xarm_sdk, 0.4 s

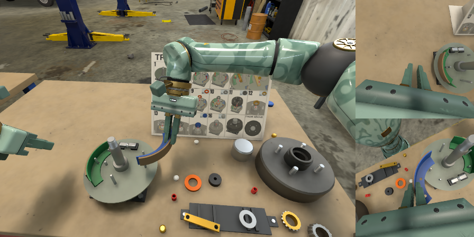R 474 -59 959, -44 23 -87, 48 88 -1, 7. L 528 269 954, 44 -26 -86, -51 -86 -1, 13. Base. Head -12 42. Camera 183 -17 1298, 73 -15 -67, -21 -98 0
right.set_servo_cartesian([474.4, -58.5, 959.0, -179.5, -29.7, 151.1])
right.set_gripper_position(54)
left.set_servo_cartesian([527.6, 269.0, 954.0, -179.5, -30.7, -31.1])
left.set_gripper_position(100)
base.move(0.0, 0.0, 0.0)
head.move(-11.9, 42.1)

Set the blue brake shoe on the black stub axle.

right.set_servo_cartesian([477.7, -26.1, 951.7, -179.9, -30.0, 167.9])
right.set_gripper_position(2)
left.set_servo_cartesian([527.5, 269.1, 954.0, -179.6, -30.8, -31.1])
base.move(0.0, -0.1, 0.0)
head.move(-11.8, 42.1)
